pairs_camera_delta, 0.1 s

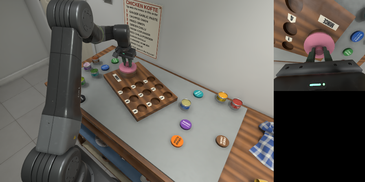R -56 -166 986, 8 58 81, -90 -32 31, 26. Base. Camera 701, 0 -70 -71

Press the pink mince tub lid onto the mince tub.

position x=+1 y=-5 z=-4 rotation rx=-0.3 ry=+0.0 rz=+0.1 grip=-12 | base forward=+0 left=+0 turn_left=+0.0
